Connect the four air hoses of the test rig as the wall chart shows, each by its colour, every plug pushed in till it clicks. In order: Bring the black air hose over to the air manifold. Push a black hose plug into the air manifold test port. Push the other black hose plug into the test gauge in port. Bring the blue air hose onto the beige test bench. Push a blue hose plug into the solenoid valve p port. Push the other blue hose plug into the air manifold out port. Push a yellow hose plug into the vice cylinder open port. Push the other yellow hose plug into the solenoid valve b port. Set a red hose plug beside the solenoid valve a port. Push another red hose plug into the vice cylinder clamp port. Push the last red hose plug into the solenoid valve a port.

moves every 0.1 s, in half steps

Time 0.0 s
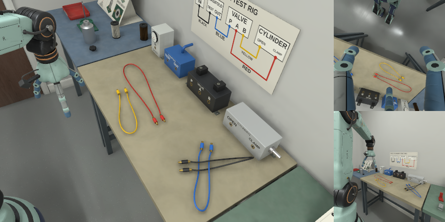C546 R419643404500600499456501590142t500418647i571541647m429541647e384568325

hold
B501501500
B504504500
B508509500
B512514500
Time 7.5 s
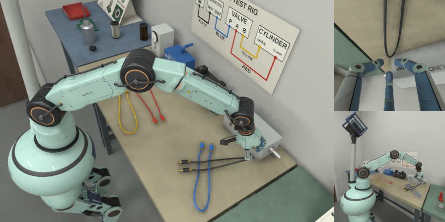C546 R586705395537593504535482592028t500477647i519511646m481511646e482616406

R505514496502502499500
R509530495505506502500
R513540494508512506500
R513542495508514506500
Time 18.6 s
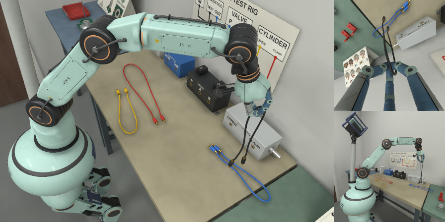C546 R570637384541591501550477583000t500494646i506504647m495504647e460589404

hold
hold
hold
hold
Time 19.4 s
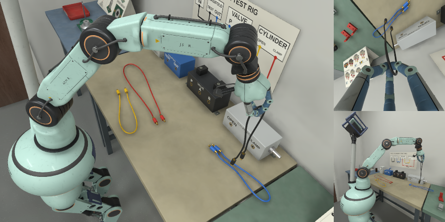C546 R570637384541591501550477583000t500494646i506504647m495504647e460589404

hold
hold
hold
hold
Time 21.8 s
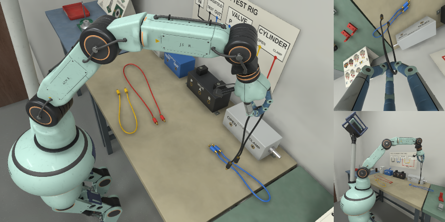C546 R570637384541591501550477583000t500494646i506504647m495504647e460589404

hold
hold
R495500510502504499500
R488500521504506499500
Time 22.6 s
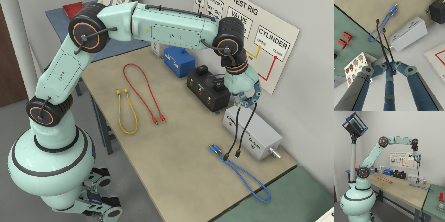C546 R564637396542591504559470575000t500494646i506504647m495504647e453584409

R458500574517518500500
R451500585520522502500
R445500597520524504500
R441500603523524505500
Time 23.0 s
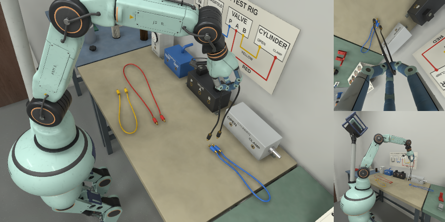C546 R553637416542590510571461559000t500494646i506503647m495504647e441577415

R439500606525526506500
R440500608525526506500
R440500608524526509500
R438500608524526509500
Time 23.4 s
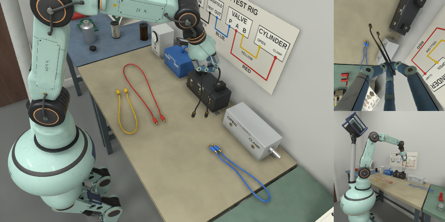C546 R541638437541590516581456538000t500494646i506503646m495504647e429572420

R438500608525526510500
R438500608525526510500
R439502610525526512500
R440502608524524513500
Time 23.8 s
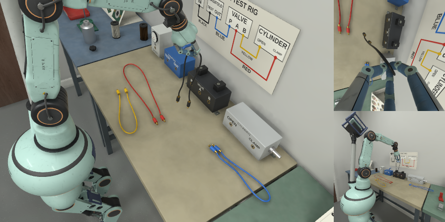C546 R526638464539589525590458510000t500494646i506503647m495504647e420570421

R440500608524526513500
R440500608524526515500
R438500608523524517500
R441500610523524517500
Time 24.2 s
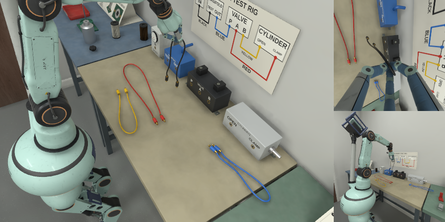C546 R512638487535588531594468485000t500494646i506503646m495504647e417569422

R442500609523524517500
R441500610521524518500
R447502609519524519500
R452502612519522519500
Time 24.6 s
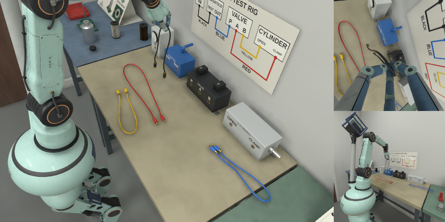C546 R500638511531587538592484464000t500494646i506503646m495504647e419570426

R457502614517520519500
R460502616515520518500
R467504617512518517500
R471506618512516517500
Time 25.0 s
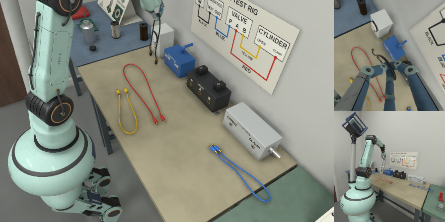C546 R492639534526587541587498451000t500494647i506503647m495504647e425574437

R472512607512514515500
R471518593509512514500
R468526579506510513500
R467534562505508509500
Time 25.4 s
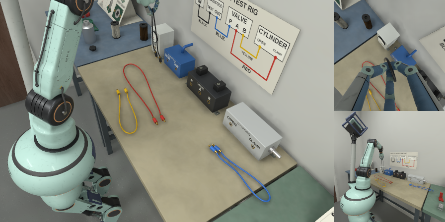C546 R484644556521587544580510442000t500494647i506503647m495504647e429580451

R460542543505504507500
R452550527504500505500
R444556509502498506500
R439564494503498508500
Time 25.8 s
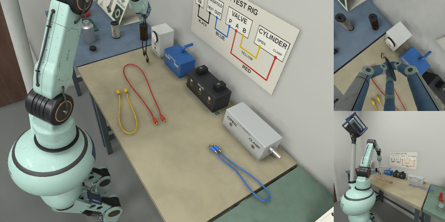C546 R473656561517587546580515441000t500494647i506503647m495504647e428582455

R430572476501500508500
R425576460499500509500
R422580453497500510500
R422584451497500510500
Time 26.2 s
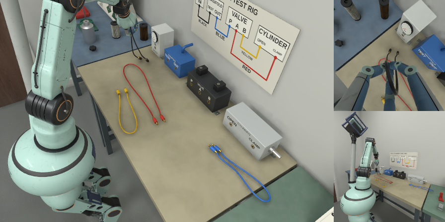C546 R456673552512589545578520441000t500494647i506503647m495504647e424578451

R420584454497500510500
R420582454497500510500
R420584452497500510500
R422582453495500510500
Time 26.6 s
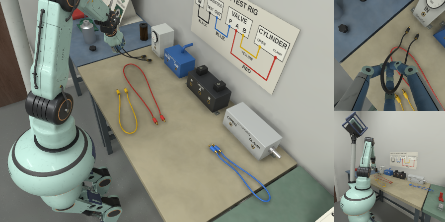C546 R438691542506590543577524440000t500494647i506503647m495504647e421577450

R423584455495500510500
R425586456497500510500
R433580460496500508500
R439572464496500508500
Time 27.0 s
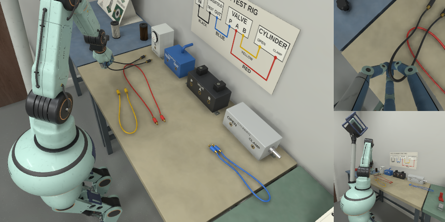C546 R423709532500591541575527440000t500494647i506503647m495504647e419580456

R447562470496500508500
R455556473496500506500
R461548480
R469540483497500503500
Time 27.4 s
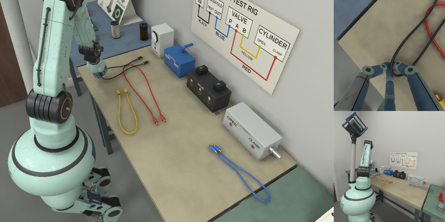C546 R414721527497592539574528439000t500494647i507503647m495504647e418584464

R477530489
R485522493499500503500
R492512496
hold
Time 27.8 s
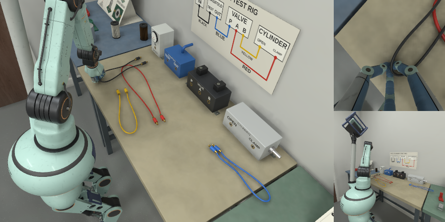C546 R411725525496592538574529439000t500494647i507503647m496504646e417586467

Rm513491491
hold
Ri485492491
R500500500t500506496i490495494m507494494
R500498500t500500498i497499497m500498498
R503496501t500486500i512508500m486506501
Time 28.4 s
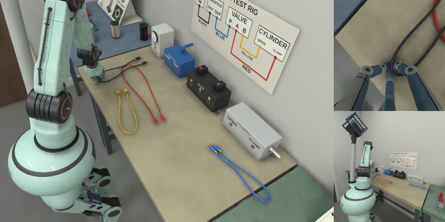C546 R411724525496592538574529439000t500493646i507503647m494504646e417586467

R503492503t500485500i514509500m486507501
R503492503t500487501i512508501
R505492502m493504500
R505484502i502501500m496502500
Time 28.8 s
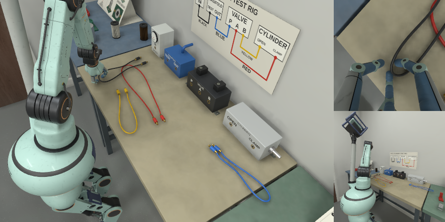C546 R412723526496592538574529439027t500478647i520511647m482511647e417585466

R505474502t500499500m498501500
R505462502
R505458502
R503472503
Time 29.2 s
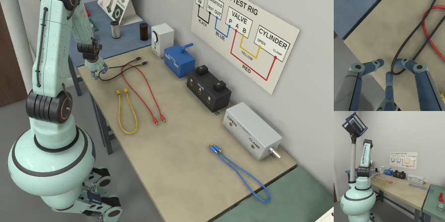C546 R413715526496592538573528438030t500477647i520511647m480511647e417581460

hold
R501500502500500500500
hold
hold
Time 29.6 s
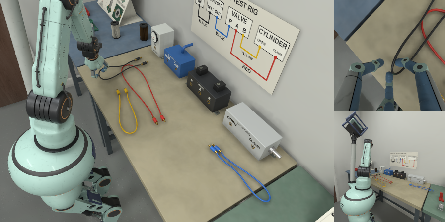C546 R413714527496592538574528438030t500477647i520512647m480511647e417581459

hold
Ri499500500
hold
R499484498
R499466498
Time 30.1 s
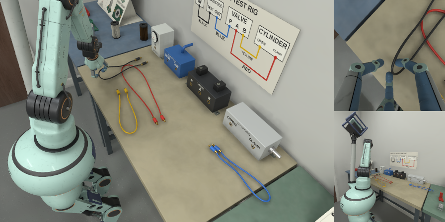C546 R413713527496592538574528438030t500477647i520512647m480511647e416580458

R505468502506500498500
R510478505513500495500i500499500m501500500
R521480512519498493500
R533474520519498489500
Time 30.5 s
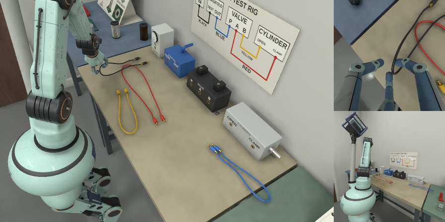C546 R416707528498589546575532442030t500477647i520512647m480511647e416577453

R546472529521500482500
R559474537522502473500i499499499
R567482540518500466500
R566490543513500464500
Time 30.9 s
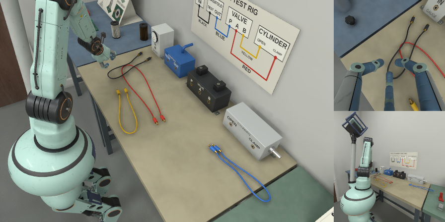C546 R428701536513580559580526446029t500477647i520511646m481511647e418578452

R563500542508502461500
R561510540501504461500
R558518539495504461500
R550524535491504463500
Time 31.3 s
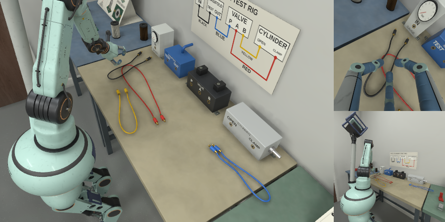C546 R442703545535572559584504445029t500477647i519511646m481511647e419583462

R545530533487504462500
R540534531482504466500
R533534527481504470500
R527534522483504474500
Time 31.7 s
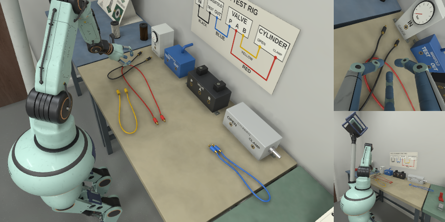C546 R452709551555568549580476445029t500477647i519511646m481511647e418592474

R518528515485504482500
R510522511489504487500
R506512506493502492500
hold
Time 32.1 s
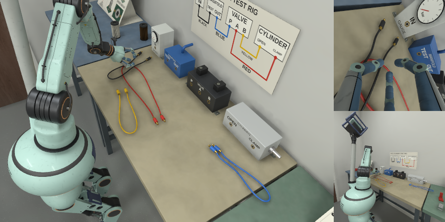C546 R455714553563566542575463446029t500477647i519511646m481511647e417599481

R501502502
R500502500
hold
hold
hold
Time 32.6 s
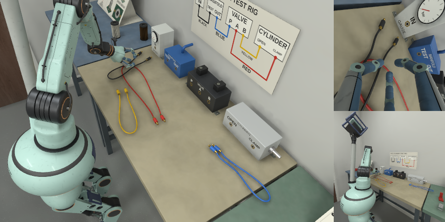C546 R456714553563566542575463446029t500477647i519511646m481511647e417599481

R508484506500496500500
R517468513499490498500
R526466519500484500500
R529476524500480500500
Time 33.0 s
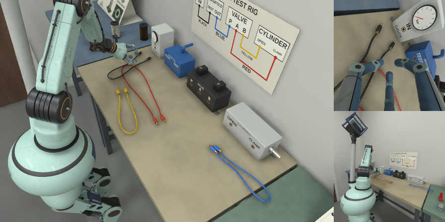C546 R458710555561566544578462450029t500477647i519511646m481511647e419596478

R534494524500476500500
R531512523500476500500
R526524519500482500500
R519528512502486499500
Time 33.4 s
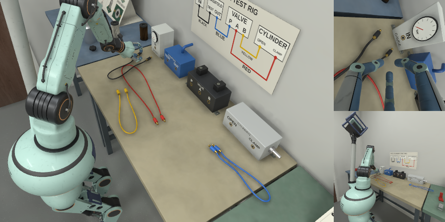C546 R465710561553566554585462463029t500477647i519511646m481511647e425598478

R509520507
R503508503
hold
hold
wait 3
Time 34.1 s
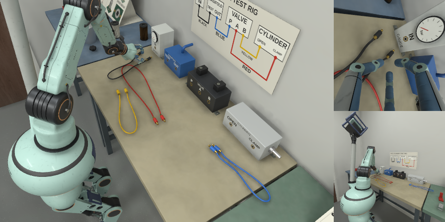C546 R466714562550565557586462467029t500477647i519511646m481511647e427600479

R515506514500498500500
R531514529
R541520539498496501500
R542522541500494500500
